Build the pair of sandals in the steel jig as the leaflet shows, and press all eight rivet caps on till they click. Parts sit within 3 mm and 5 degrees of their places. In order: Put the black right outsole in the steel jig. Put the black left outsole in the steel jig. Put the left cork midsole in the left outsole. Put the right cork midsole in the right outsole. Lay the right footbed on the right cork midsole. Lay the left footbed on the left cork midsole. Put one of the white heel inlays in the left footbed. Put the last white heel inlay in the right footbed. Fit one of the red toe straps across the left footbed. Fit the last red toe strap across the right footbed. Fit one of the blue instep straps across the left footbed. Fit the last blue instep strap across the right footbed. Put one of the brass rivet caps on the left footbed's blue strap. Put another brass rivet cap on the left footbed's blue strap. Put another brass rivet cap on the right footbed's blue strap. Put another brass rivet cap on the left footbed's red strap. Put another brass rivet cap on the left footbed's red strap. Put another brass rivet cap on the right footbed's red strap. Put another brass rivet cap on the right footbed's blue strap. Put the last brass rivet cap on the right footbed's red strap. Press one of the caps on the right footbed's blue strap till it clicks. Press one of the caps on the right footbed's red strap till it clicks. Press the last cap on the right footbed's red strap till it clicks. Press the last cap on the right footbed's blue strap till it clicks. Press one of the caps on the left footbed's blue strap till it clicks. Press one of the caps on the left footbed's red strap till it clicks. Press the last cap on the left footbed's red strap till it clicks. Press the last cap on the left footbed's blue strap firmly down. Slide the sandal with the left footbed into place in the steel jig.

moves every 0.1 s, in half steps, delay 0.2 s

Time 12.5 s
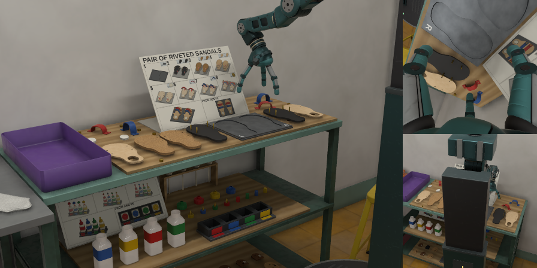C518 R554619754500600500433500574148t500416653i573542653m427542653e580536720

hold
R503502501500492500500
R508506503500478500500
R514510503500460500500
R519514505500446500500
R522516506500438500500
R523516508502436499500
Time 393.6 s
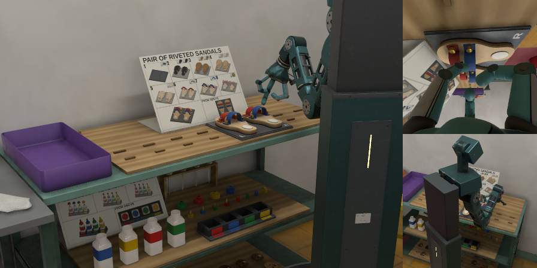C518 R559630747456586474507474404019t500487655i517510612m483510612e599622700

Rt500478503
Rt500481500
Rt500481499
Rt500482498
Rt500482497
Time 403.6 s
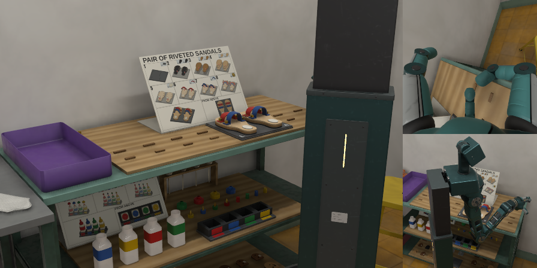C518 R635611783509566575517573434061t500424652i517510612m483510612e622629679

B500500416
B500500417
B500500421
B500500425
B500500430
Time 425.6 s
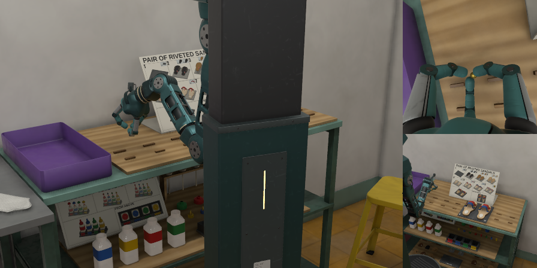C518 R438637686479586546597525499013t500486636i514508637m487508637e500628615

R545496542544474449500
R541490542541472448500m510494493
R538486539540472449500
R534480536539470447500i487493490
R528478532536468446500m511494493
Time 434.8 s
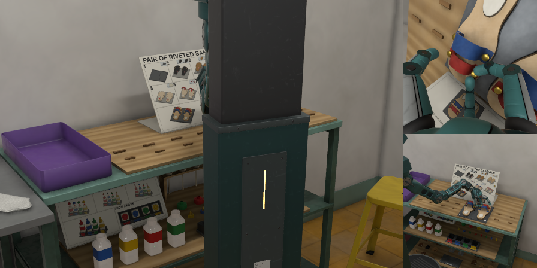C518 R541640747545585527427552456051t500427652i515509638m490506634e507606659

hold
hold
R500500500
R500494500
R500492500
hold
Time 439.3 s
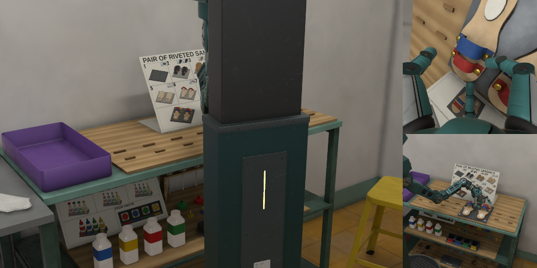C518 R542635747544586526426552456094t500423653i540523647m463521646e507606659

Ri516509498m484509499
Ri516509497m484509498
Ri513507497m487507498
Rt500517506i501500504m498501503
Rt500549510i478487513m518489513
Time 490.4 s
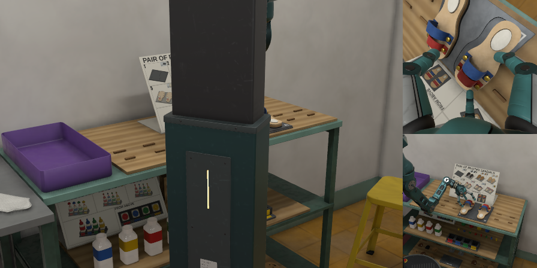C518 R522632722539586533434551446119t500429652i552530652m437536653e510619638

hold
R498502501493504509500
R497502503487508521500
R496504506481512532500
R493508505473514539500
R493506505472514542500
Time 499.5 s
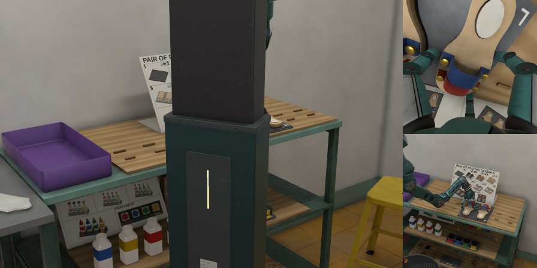C518 R523645725500600500412500453125t500427653i554531653m432539652e518608655

R503426501
R506412498500496500500
R521408487500484500500
R537414474500470500500
R544424471500466500500
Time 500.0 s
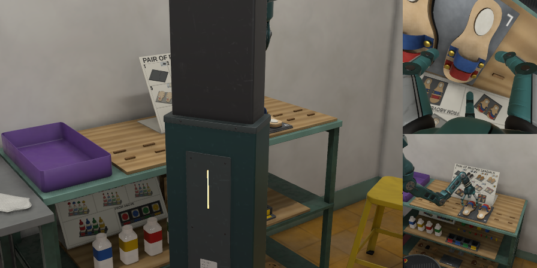C518 R524629725500600500413500451125t500427653i554531653m432539652e518604660

R541436472498468501500
R533452480498474501500
R523470486500482500500
R510486494
R503496497
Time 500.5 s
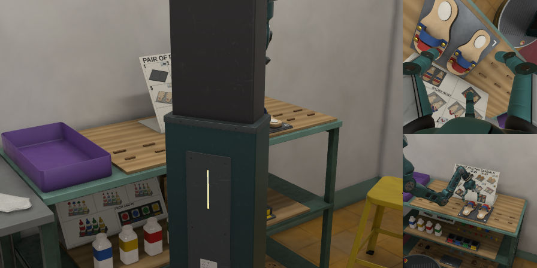C518 R534612719500600500429500429125t500427653i554531653m432539652e524603661

R500500500497500499500
R500500500
R500500500500500500500
hold
hold
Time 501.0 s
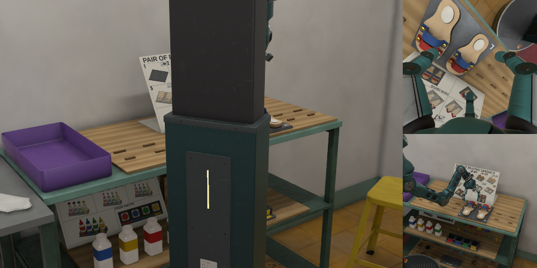C518 R535611718500600500431500428125t500427653i554531653m432539652e524603662

hold
hold
hold
R517500510
R541500520
R565500532
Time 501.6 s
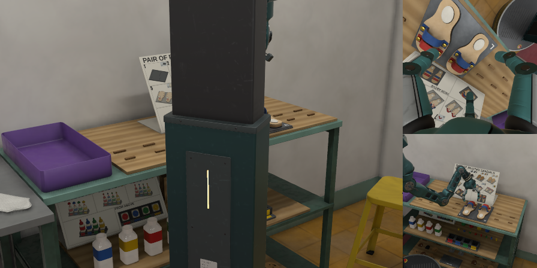C518 R537611719500600500431500428125t500427653i554531653m432539652e525602662

R579500541
R585498543
R579498539
R560500531
R541500522
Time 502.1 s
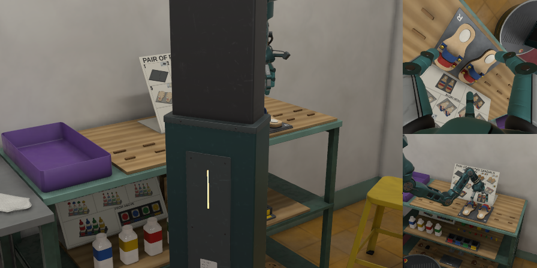C518 R555611728500600499431499428125t500427653i554531653m432539652e536596666

R520498511
hold
hold
hold
hold
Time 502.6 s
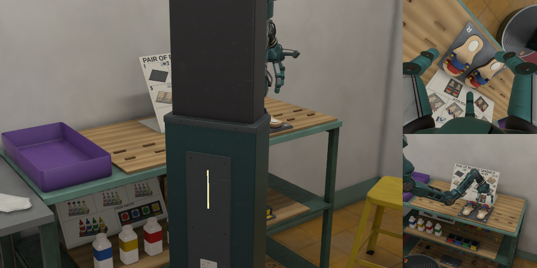C518 R561611731500600500431500428125t500427653i554531653m432539652e539594667

hold
hold
hold
hold
hold
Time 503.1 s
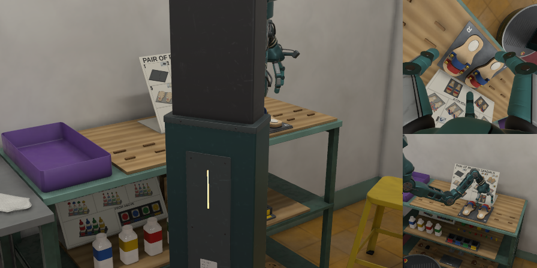C518 R561611731500600500431500428125t500427653i554531653m432539652e539594667

hold
hold
hold
hold
hold
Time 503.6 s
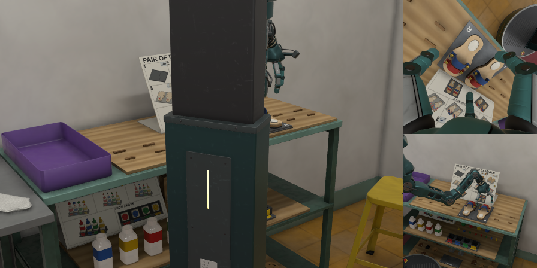C518 R561611731500600500431500428125t500427653i554531653m432539652e539594667

done
